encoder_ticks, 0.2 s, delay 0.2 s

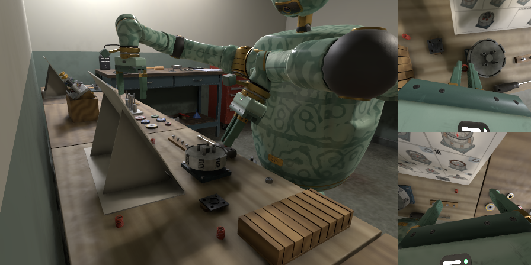R joints 121 64 -96 99 -123 123 -28, 500 -368 189, 1 0 -100, 36 -93 1, 110. L joints 108 21 -93 140 100 -109 -48, 376 25 120, 44 -17 -88, -38 -93 -1, 15. Torso joints 238. Base. Camera 764 516 342, -50 -81 -31, -86 52 2
3429,2776,951,3178,648,3447,1731,110,3281,2287,992,3640,3189,813,1505,15,238,0,0,2048

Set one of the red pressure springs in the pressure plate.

3430,2776,951,3179,648,3447,1732,110,3188,2228,1050,3562,3126,881,1205,0,238,0,0,2048
